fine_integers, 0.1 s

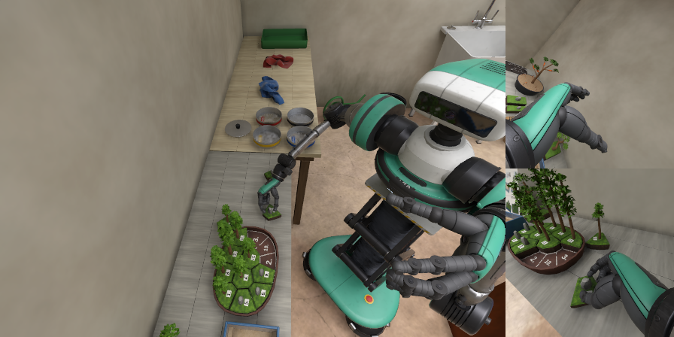R 399 -329 45, 26 58 -77, 91 -42 -1, 19, tips 15 23 124, 15 71 125, 6 43 74, -10 40 66, -21 39 59. L 524 131 681, 61 -79 -2, -79 -60 -13, 96, tips 15 12 123, 21 -106 124, 4 -106 125, -13 -107 122, -28 -104 102. Base. Camera 763 171 1001, -34 -58 -74, -83 56 -5
39890,-32913,4472,-22416,-14243,-7955,1896,1486,2318,12447,1542,7083,12541,639,4346,7412,-992,4022,6597,-2094,3886,5926,52421,13061,68109,16731,-9664,17457,9600,1507,1197,12309,2111,-10564,12424,399,-10618,12530,-1255,-10691,12154,-2813,-10438,10222,0,0,0

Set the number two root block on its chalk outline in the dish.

39857,-32828,4440,-22417,-14234,-7960,1907,1483,2308,12481,1537,7041,12538,647,4364,7365,-1003,3984,6515,-2060,3889,5944,52392,13049,68122,16726,-9666,17459,9600,1504,1196,12310,2112,-10562,12425,399,-10616,12531,-1257,-10692,12153,-2814,-10436,10223,-1,13,2
